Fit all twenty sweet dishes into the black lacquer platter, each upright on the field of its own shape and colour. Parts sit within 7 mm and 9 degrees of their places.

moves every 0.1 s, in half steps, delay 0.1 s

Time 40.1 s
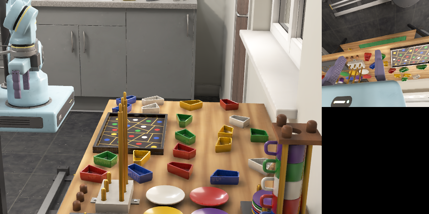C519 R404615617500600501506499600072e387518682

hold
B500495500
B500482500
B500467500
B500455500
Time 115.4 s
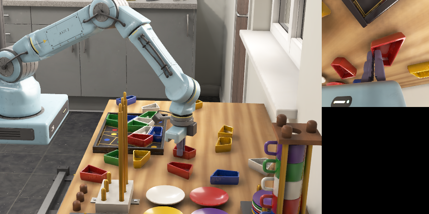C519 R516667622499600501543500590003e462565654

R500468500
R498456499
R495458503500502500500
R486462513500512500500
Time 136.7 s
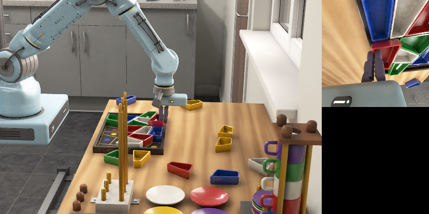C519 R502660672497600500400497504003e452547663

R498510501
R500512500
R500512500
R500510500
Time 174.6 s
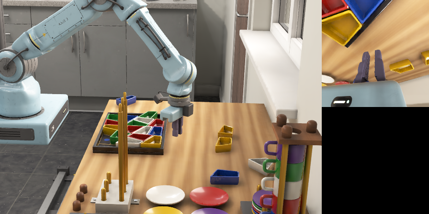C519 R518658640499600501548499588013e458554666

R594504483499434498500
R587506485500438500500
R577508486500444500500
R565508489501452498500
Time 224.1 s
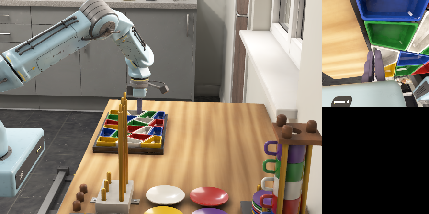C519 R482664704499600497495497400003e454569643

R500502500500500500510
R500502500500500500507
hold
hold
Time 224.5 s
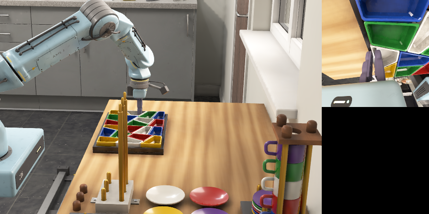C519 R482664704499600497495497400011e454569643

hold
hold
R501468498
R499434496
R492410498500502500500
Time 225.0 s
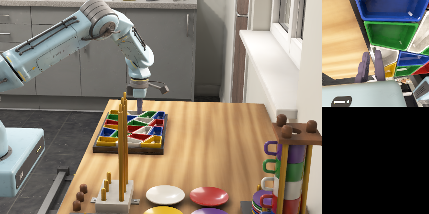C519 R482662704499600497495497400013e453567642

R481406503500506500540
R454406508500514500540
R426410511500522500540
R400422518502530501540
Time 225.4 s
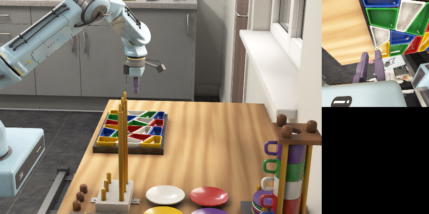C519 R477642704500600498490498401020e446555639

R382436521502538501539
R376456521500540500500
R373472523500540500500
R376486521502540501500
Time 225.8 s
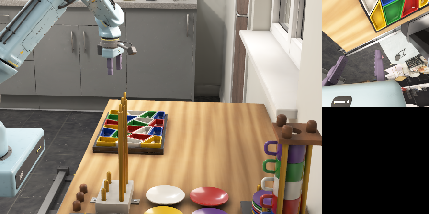C519 R453628708500600499464499407072e432540639

R380496521502538501500
R395500519502532501500
R415500516500526500500
R448500508500518500500
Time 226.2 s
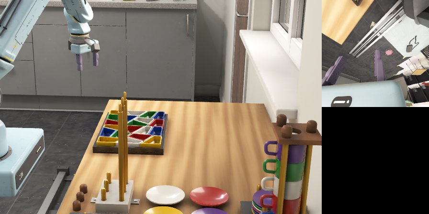C519 R427626712500600500440500420072e418533643

R474500505
R491500502500504500500
hold
hold
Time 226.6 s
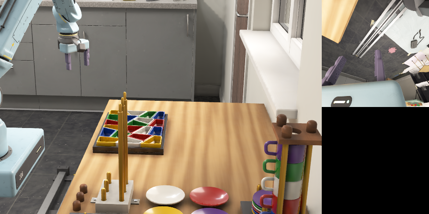C519 R420626713500600500433500425072e414532644

hold
hold
hold
hold
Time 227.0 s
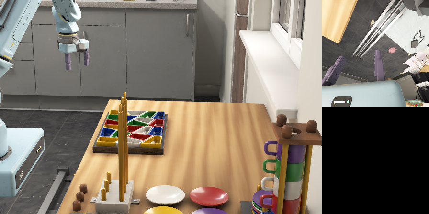C519 R420626713500600500433500426072e414532644

hold
hold
hold
hold
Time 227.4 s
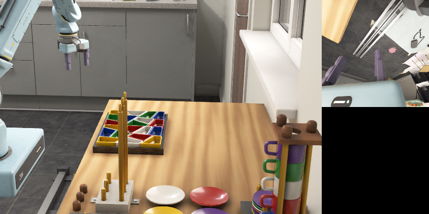C519 R420626714500600500433500426072e414532644

done
